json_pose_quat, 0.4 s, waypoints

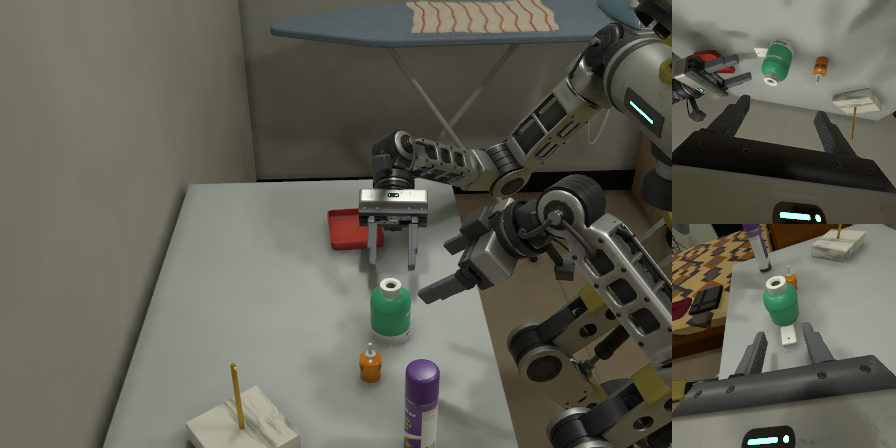R 488 19 70, 17 87 -47, 98 -19 0, 50. L 452 186 173, 57 -45 -69, 53 84 -12, 90. Base. Camera 662 963 769, -8 -83 -55, -99 11 -3
{"right": {"position": [0.488, 0.019, 0.070], "rotation": [0.328, -0.661, -0.545, -0.398], "gripper": 0.050}, "left": {"position": [0.452, 0.186, 0.173], "rotation": [0.361, 0.232, 0.889, -0.160], "gripper": 0.090}, "base": [0.000, 0.000, 0.000]}

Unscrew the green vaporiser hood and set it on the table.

{"right": {"position": [0.489, 0.020, 0.070], "rotation": [0.327, -0.662, -0.545, -0.398]}, "left": {"position": [0.463, 0.168, 0.171], "rotation": [0.308, 0.531, 0.789, -0.025], "gripper": 0.087}}
